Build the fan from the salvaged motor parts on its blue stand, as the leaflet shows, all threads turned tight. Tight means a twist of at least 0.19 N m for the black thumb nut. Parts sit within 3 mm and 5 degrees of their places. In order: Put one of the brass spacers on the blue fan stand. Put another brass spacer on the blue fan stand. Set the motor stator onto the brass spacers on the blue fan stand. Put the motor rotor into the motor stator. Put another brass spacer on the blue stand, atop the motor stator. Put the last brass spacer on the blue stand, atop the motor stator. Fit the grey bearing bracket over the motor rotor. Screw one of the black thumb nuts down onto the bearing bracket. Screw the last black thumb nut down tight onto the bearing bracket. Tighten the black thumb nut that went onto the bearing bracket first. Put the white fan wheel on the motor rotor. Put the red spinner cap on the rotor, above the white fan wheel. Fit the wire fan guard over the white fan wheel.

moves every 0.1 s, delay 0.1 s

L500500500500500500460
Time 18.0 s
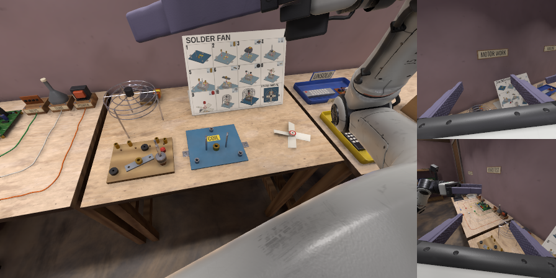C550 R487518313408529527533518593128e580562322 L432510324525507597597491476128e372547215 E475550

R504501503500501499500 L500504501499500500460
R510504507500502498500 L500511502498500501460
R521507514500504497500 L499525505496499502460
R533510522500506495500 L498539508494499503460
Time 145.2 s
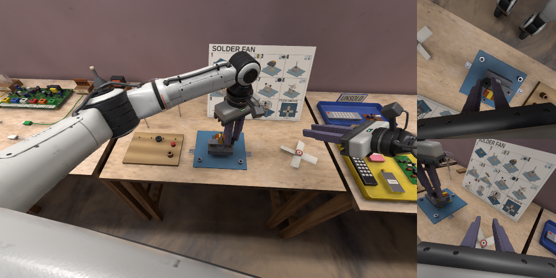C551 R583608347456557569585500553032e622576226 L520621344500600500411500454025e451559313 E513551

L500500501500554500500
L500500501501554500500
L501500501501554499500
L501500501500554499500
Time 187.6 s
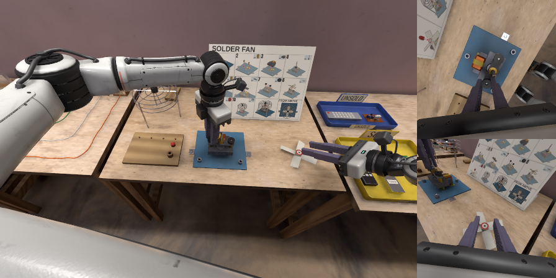C551 R588627342450557565579500561037e619582223 L502621345500600500550500414024e433545317 E513551

hold
L500500500500499500500
hold
L500496500
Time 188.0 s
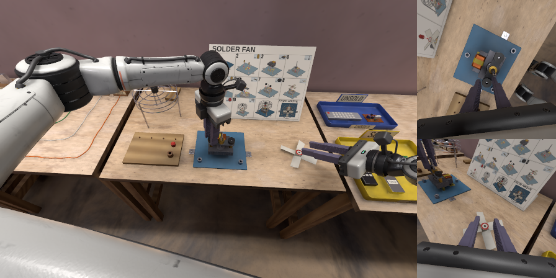C551 R588627342450557565579500561037e619582223 L502621345500600500551500414030e433545317 E513551

L500487499
L500486500500488500500
L500493500500466500500
L500498500500451500500
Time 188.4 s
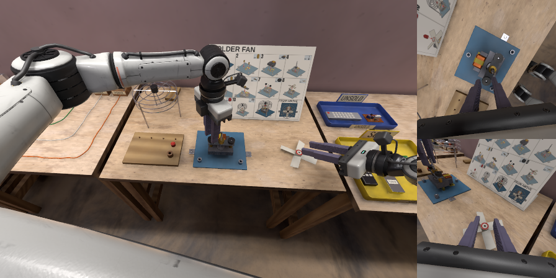C551 R588627342450557565579500561037e619582223 L502617345500600500557500418030e432543317 E513551

L500500500500447500500e500500500
L500500500500446500500
L500500500500446500500
L500500500500446500500
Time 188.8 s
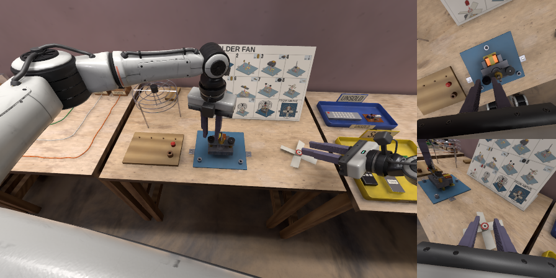C551 R588627342450557565579500561037e619582223 L502616345500600500598500480030e432544317 E513551

L499501500501446500500e499499500
L499500500501447500500
L500500500500447500500
L500501500500446500500
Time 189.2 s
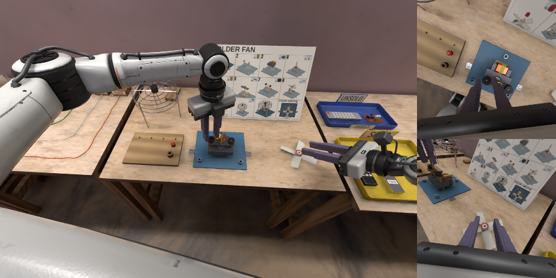C551 R588627342450557565579500561037e619582223 L501616345500600501582500557030e432544317 E513551

L500500500500446500500
L500499500500446500500e500499500
L500500500500446500500
L501500500500446500500
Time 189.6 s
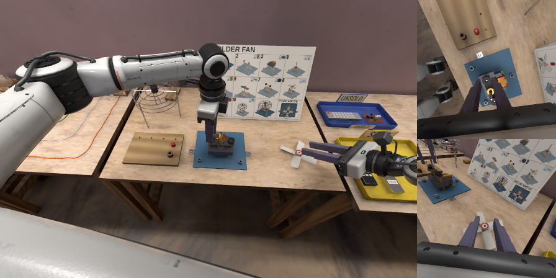C551 R588627342450557565579500561037e619582223 L501616345500600500504500600030e432546317 E513551

L500500500500446500500
L500500500500446500500
L500500500500447500500e501501500
L500500500500447500500
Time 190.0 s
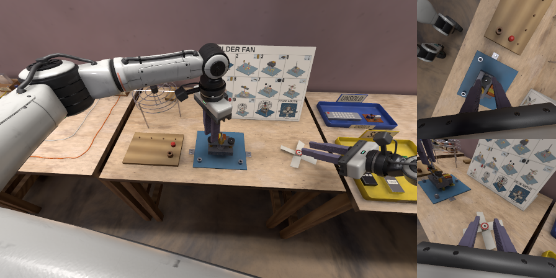C551 R588627342450557565579500561037e619582223 L501617345500600500438500579030e432548316 E513551

L500500500500446500500
L500500500500446500500
L500500500500446500500e501502500
L500500500500446500500
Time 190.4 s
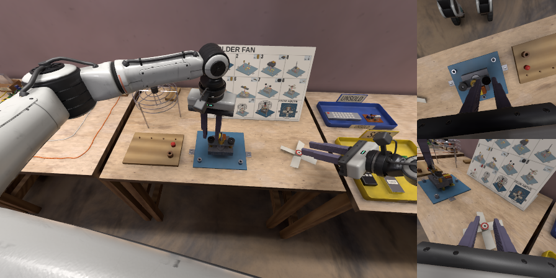C551 R588627342450557565579500561037e619582223 L501617345500600500400500510030e433549316 E513551

L500500500500446500500
L500500500500446500500
L500500500501447500500e500502500
L500505500501459500500
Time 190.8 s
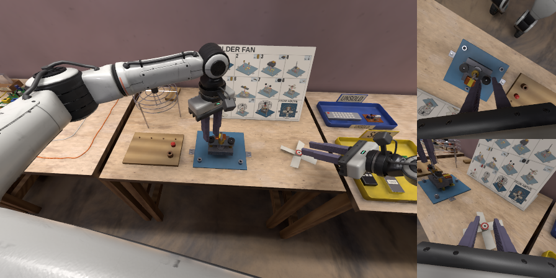C551 R588627342450557565579500561037e619582223 L502616345500600500425500434030e433551316 E513551

L500512500500480500500
L500514500
L500508500
hold
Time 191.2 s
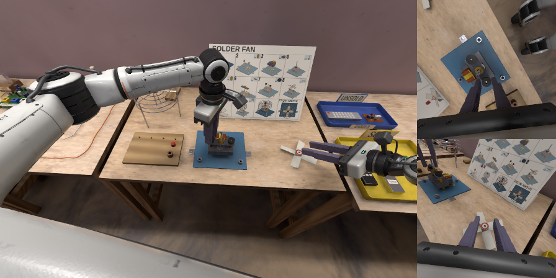C551 R588627342450557565579500561037e619582223 L501620345499600500454500411030e433553315 E513551

L500500500500500500500
L500500500500500500486
hold
hold
hold
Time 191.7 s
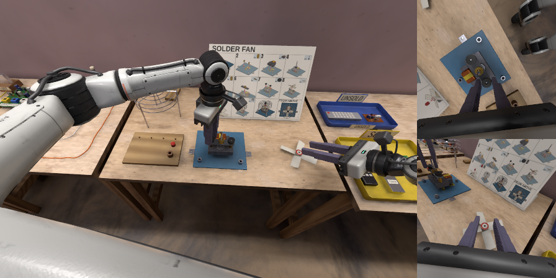C551 R588627342450557565579500561037e619582223 L501621345500600500454500411025e433553315 E513551

hold
hold
L500500500500512500500
L500500500500533500500
L500500500500548500500
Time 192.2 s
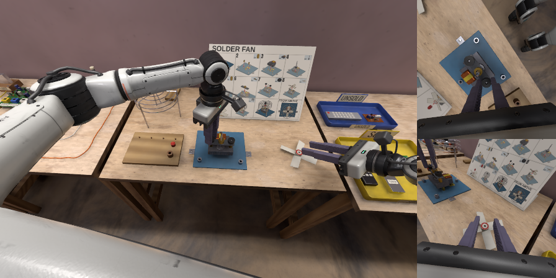C551 R588627342450557565579500561037e619582223 L502621345499600500442500418025e433553315 E513551

L500500500500553500500e499493501
L500500500500554500500
L500500500500554500500
L500499500499554500500
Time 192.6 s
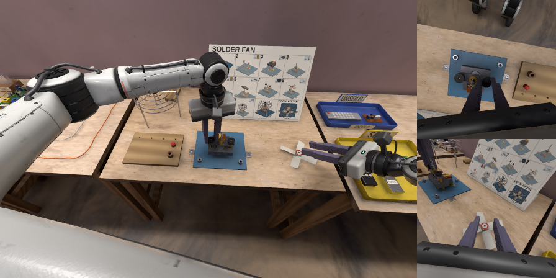C551 R588627342450557565579500561037e619582223 L502621345500600500400500494025e433551316 E513551

L500499500499554500500e500494501
L500499500500554500500
L500499500500554500500
L500499500500555500500
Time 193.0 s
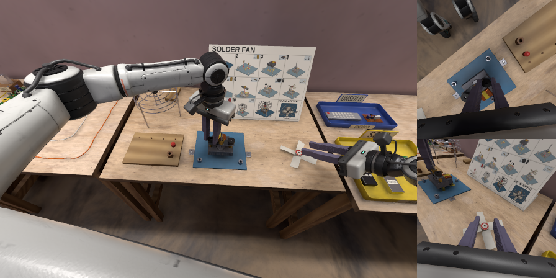C551 R588627342450557565579500561037e619582223 L502621345500600500427500568025e433549316 E513551

L500499500500554500500e500495501
L500499500500554500500
L499499500499554500500
L499499500499554500500
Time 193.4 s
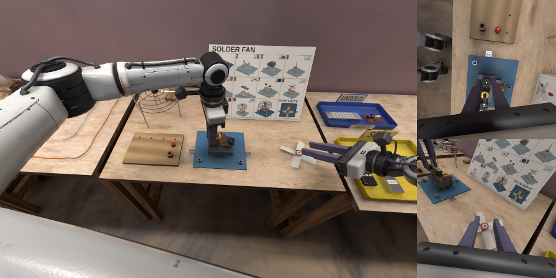C551 R588627342450557565579500561037e619582223 L502621345500600500489500599025e433548316 E513551

L499499500500554500500e500496501
L499499500500553500500
L500499500500553500500
L500499500500554501500e502494501
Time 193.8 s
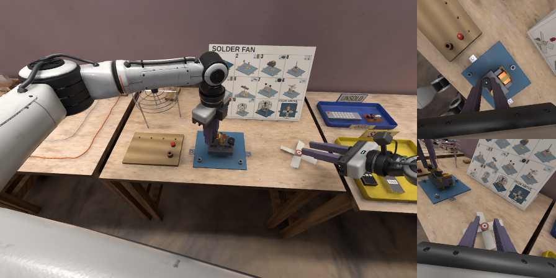C551 R588627342450557565579500561037e619582223 L502621345500600500564500577025e432547316 E513551

L500499500500554501500
L500499501500554500500
L500499501499554500500
L500499500500554501500
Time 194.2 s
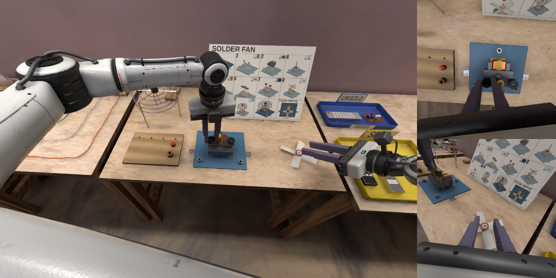C551 R588627342450557565579500561037e619582223 L502621345500600500600500506025e432546317 E513551

L500499500500554500500e499495500
L500499500500554500500
L500499500500554500500
L500499500500542500500
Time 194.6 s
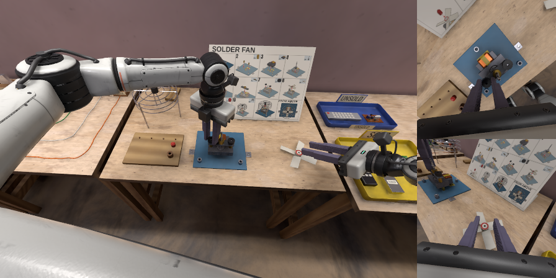C551 R588627342450557565579500561037e619582223 L502621345500600500566500425025e433545317 E513551

L500499500500521500500
hold
hold
L500499500500499500510
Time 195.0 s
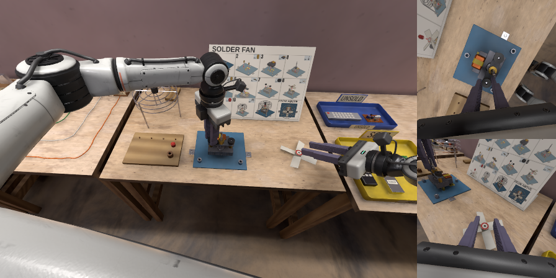C551 R588627342450557565579500561037e619582223 L502621345500600500551500414025e433545317 E513551

L500499500500499500505
hold
hold
L500498500
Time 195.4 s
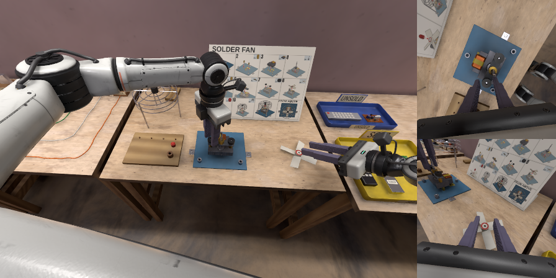C551 R588627342450557565579500561037e619582223 L502621345500600500551500414029e433545317 E513551

L500492500
L500486500500497500500
L500489500500478500500e500492501
L499496500500457500500e501496501
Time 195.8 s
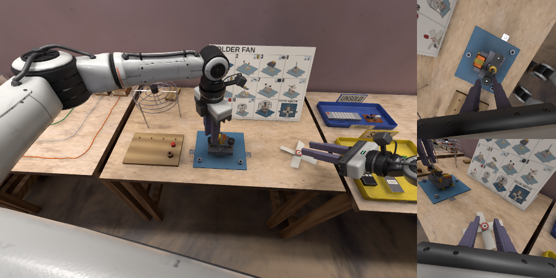C551 R588627342450557565579500561037e619582223 L502617345500600500563500422030e432542317 E513551

L499500500500448500500
L500500500500447500500
L500501500500446500500
L500501500500446500500e500500500
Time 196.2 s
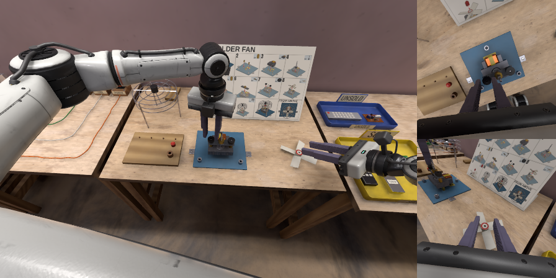C551 R588627342450557565579500561037e619582223 L502616345500600500598500480030e432543317 E513551

L500500500500446500500
L500499500500446500500
L500500500500446500500
L500500500500447500500e500500500
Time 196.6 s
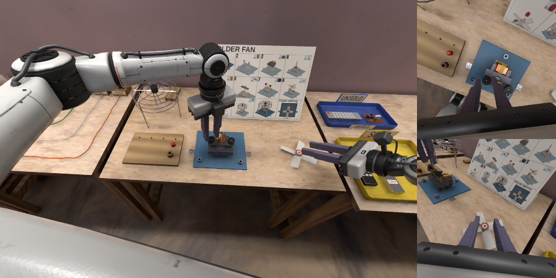C551 R588627342450557565579500561037e619582223 L502616345500600500575500566030e432544317 E513551

L500500500500447501500
L500500500500446501500
L500501499501446500500
L500500500501446500500e499499500
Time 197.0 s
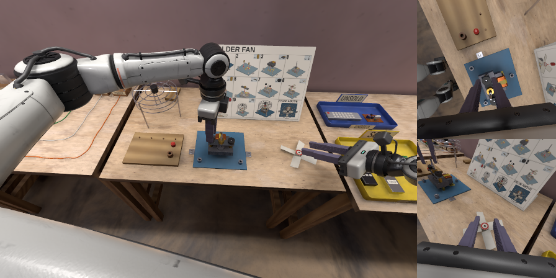C551 R588627342450557565579500561037e619582223 L501617345500600500505500600030e432545317 E513551

L500500500500446500500
L500499500500446500500
L500500500500447500500
L500500500500447500500
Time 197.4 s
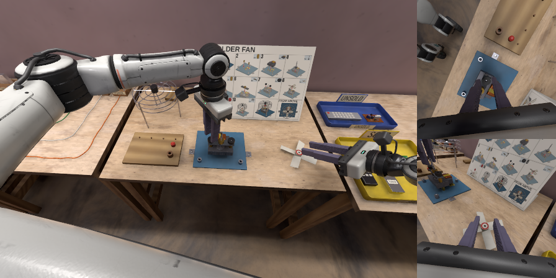C551 R588627342450557565579500561037e619582223 L501616345499600500431500572030e432546317 E513551

L500500500500446500500e501502500
L500500500500446500500
L500500500500446500500
L500501500500446500500e501502500
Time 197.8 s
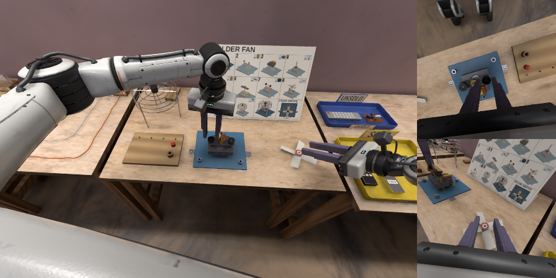C551 R588627342450557565579500561037e619582223 L501616345499600500400499500030e432547316 E513551

L500500500501446500500
L500499500501447500500
L500500500500447500500
L500501500500446500500e501501500
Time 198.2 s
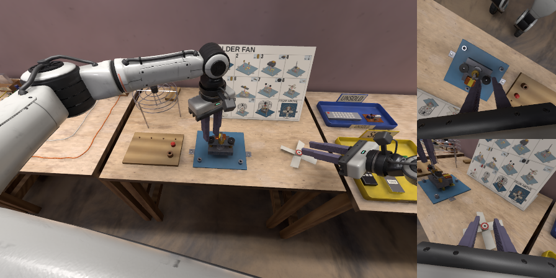C551 R588627342450557565579500561037e619582223 L501616345499600500424500435030e432548316 E513551

L500500499500446500500
L500501500501450500500
L500509500500469500500
L500514500500489500500
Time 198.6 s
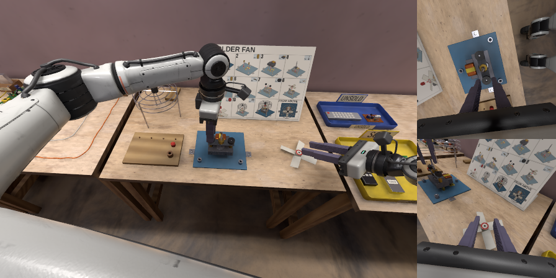C551 R588627342450557565579500561037e619582223 L501617345499600500489500401030e433550316 E513551

L500511500
hold
hold
L500500500500500500486
hold
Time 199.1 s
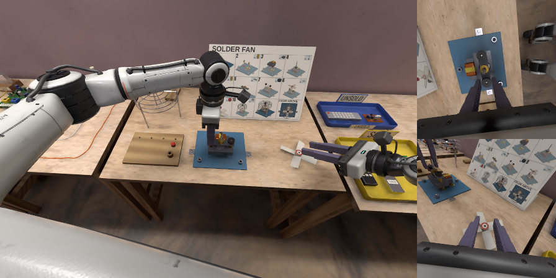C551 R588627342450557565579500561037e619582223 L501621345499600500493500400030e433552316 E513551

hold
hold
L500500500500504499500
L500500500500523499492
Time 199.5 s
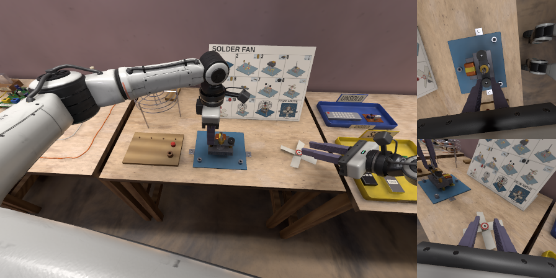C551 R588627342450557565579500561037e619582223 L501621345499600500493500400024e433552316 E513551

L500500500500543500500e499494501
L500500500500552500500
L500500500500553500500
L500500500500553500500
